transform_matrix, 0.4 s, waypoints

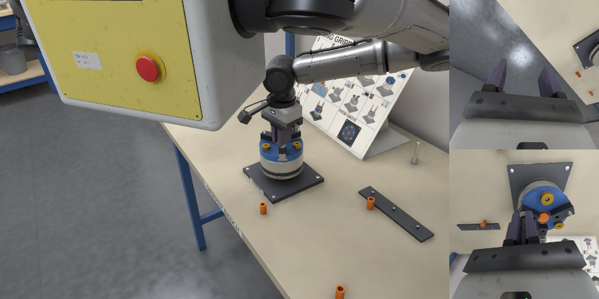R 303 -89 171, 0 1 -100, 48 88 0, 9. L 347 261 229, 0 0 -100, -1 -100 0, 60. Base. Camera -427 -365 698, 70 43 -58, 45 -88 -11
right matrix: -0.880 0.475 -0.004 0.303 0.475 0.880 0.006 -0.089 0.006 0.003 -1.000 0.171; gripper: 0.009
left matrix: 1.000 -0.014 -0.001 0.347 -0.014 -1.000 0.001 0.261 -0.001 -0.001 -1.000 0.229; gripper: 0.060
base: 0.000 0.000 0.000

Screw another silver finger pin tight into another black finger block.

right matrix: -0.193 0.981 0.001 0.304 0.981 0.193 0.008 -0.090 0.007 0.002 -1.000 0.170; gripper: 0.000
left matrix: 1.000 -0.014 0.000 0.348 -0.014 -1.000 0.001 0.261 0.000 -0.001 -1.000 0.229
